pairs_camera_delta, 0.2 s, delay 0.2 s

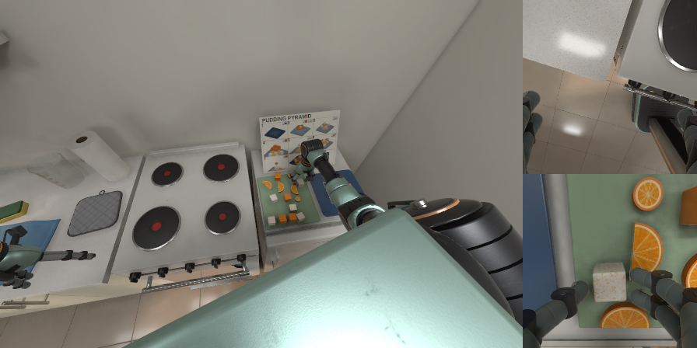R 203 34 897, 0 59 81, -98 17 -13, 39, tips 0 -29 145, 12 27 147, -12 27 146. L -567 262 485, 0 59 81, 91 -33 24, 126, tips 0 75 145, 12 -74 147, -12 -74 147. Base. Head -24 54. Camera 790, 0 -59 -81

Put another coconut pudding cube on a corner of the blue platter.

R: position x=-1 y=+3 z=+4 rotation rx=+0.1 ry=+0.0 rz=+0.0 grip=-5 thumb thumb_x=+0 thumb_y=+4 thumb_z=+0 index index_x=+0 index_y=-4 index_z=+0 middle middle_x=+0 middle_y=-3 middle_z=+0 | L: position x=+0 y=+0 z=+0 rotation rx=+0.0 ry=+0.0 rz=+0.0 | base forward=+0 left=+0 turn_left=+0.0
